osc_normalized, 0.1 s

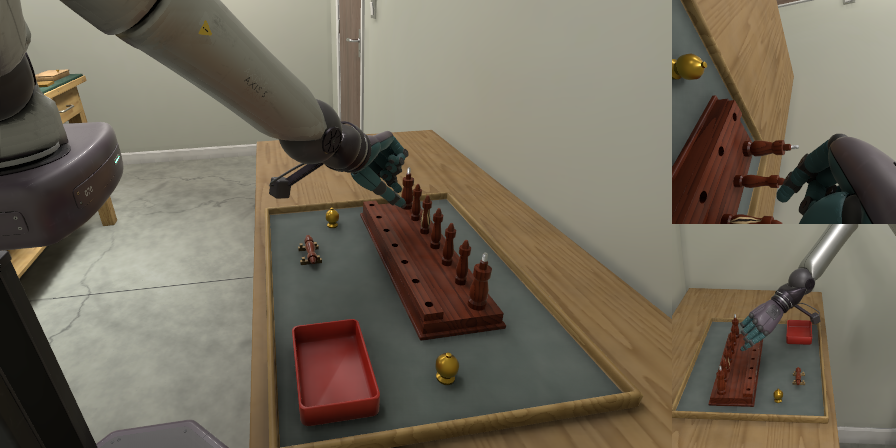R 586 42 975, 68 0 -73, 16 98 15, 15, tips 15 26 124, 15 68 125, 6 43 75, -10 40 66, -21 39 60. Base. Camera 393 -567 1265, 13 87 -48, 99 -16 -2

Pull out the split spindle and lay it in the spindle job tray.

[0.023, 0.009, -0.024, -0.044, -0.038, 0.040, 0.68, 0.000, 0.000, 0.000, 0.000, 0.000, 0.000, 0.000, 0.000, 0.000, 0.000, 0.000, 0.000, 0.000, 0.000, 0.000, 0.000, 0.000, 0.000]
